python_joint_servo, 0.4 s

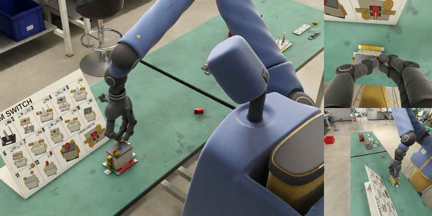R joints 131 11 -117 123 -53 25 -76, 556 73 105, -1 0 -100, 11 -99 0, 0, tips 0 -10 173, 15 11 176, -15 14 177. Torso joints 560. Base. Camera -477 835 1236, 57 -54 -62, -69 -73 0
arm.servo_j([2.293, 0.190, -2.042, 2.139, -0.926, 0.440, -1.328])
arm.gripper.move(0.000)
arm.move_thumb(0.000, -0.010, 0.173)
arm.move_index(0.015, 0.011, 0.176)
arm.move_middle(-0.015, 0.014, 0.177)
torso.move(0.560)
base.move(0.000, 0.000, 0.000)

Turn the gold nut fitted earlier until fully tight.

arm.servo_j([2.242, 0.212, -1.989, 2.133, -0.997, 0.425, -0.644])
arm.move_thumb(0.000, 0.015, 0.158)
arm.move_index(0.015, -0.009, 0.166)
arm.move_middle(-0.015, -0.010, 0.165)
torso.move(0.558)
